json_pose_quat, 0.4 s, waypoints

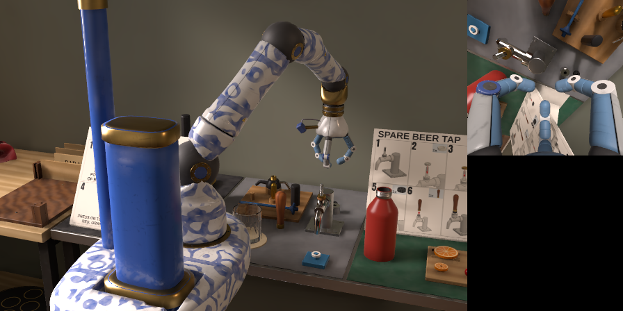R 507 -214 190, 0 0 -100, 100 0 0, 35, tips 0 -26 133, 22 13 132, -22 13 132. Base. Camera -1066 -548 786, 87 35 -34, 37 -93 -1
{"arm": {"position": [0.507, -0.214, 0.190], "rotation": [0.000, 0.709, 0.706, 0.001], "gripper": 0.035, "thumb": [0.000, -0.026, 0.133], "index": [0.022, 0.013, 0.132], "middle": [-0.022, 0.013, 0.132]}, "base": [0.000, 0.000, 0.000]}

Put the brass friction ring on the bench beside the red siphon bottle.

{"arm": {"position": [0.421, -0.214, 0.179], "rotation": [-0.004, 0.763, 0.646, 0.001], "gripper": 0.036, "middle": [-0.023, 0.013, 0.133]}}
